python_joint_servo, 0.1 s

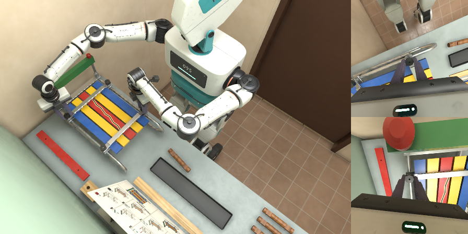R joints 104 33 -119 46 113 -84 110, 613 -366 150, 0 0 -100, -98 19 0, 28. L joints 91 -7 -85 91 91 -95 -94, 333 -117 150, 0 0 -100, 21 98 0, 29. Torso joints 333. Base. Camera 711 422 1255, -36 -31 -88, -67 74 2
right.servo_j([1.815, 0.568, -2.074, 0.798, 1.977, -1.463, 1.917])
right.gripper.move(0.028)
left.servo_j([1.586, -0.129, -1.487, 1.583, 1.584, -1.653, -1.644])
left.gripper.move(0.029)
torso.move(0.333)
base.move(0.000, 0.000, 0.000)

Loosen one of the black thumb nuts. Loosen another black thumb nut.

right.servo_j([1.813, 0.574, -2.068, 0.799, 1.977, -1.461, 1.434])
right.gripper.move(0.018)
left.servo_j([1.596, -0.132, -1.496, 1.582, 1.594, -1.645, -1.161])
left.gripper.move(0.020)
